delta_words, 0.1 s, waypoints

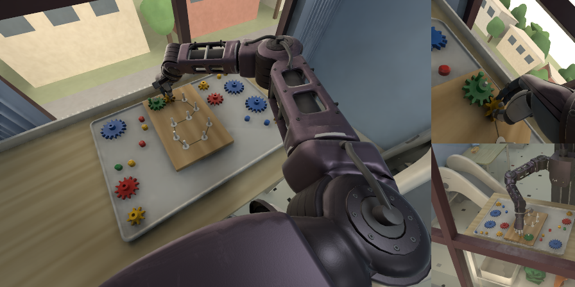R -185 434 483, 0 100 0, -70 0 72, 15, tips 13 23 105, 21 51 105, 6 50 105, -8 36 47, -18 35 43. Base. Camera 491, 0 86 52, 100 0 0

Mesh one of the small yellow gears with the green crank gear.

R up 2 tipaway 0 open 5t500496500i500503500m500503500r500499500l500500500 B500501500
